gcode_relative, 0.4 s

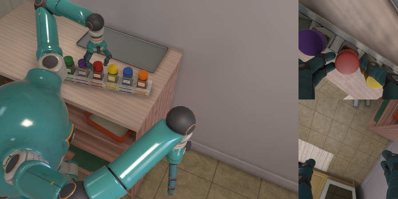R 510 -252 1151, 0 0 -100, 0 100 0, 126, tips 0 -75 146, 12 74 147, -12 74 147. L 261 360 996, 0 0 -100, 97 25 0, 48, tips 0 33 145, 12 -32 147, -12 -32 147. Base. Camera 361 -663 1947, 10 64 -76, 99 -6 8

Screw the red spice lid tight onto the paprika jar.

T2 G91 G1 X0.0 Y0.0 Z0.0 A0.0 B0.0 C-0.7 S43.5
T2 M100 (thumb) 0.0 -4.2 0.0
T2 M100 (index) 0.0 4.3 0.0
T2 M100 (middle) 0.0 4.7 0.0
